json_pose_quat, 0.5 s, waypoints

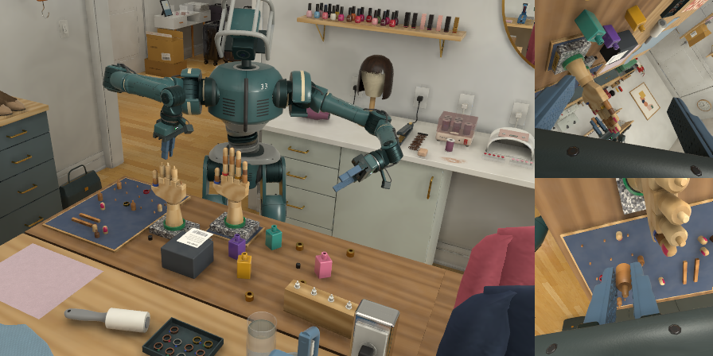R 433 -261 255, -9 -15 -98, 87 -49 0, 16. L 545 304 211, 37 -85 -38, 72 0 70, 100. Base. Camera 2016 -13 960, -89 5 -45, 4 100 3
{"right": {"position": [0.433, -0.261, 0.255], "rotation": [0.045, 0.859, 0.503, -0.078], "gripper": 0.016}, "left": {"position": [0.545, 0.304, 0.211], "rotation": [0.551, 0.703, 0.442, -0.086], "gripper": 0.100}, "base": [0.000, 0.000, 0.000]}

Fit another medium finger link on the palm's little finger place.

{"right": {"position": [0.514, -0.202, 0.263], "rotation": [0.047, 0.859, 0.504, -0.079], "gripper": 0.000}, "left": {"position": [0.545, 0.304, 0.212], "rotation": [0.550, 0.704, 0.440, -0.087]}}
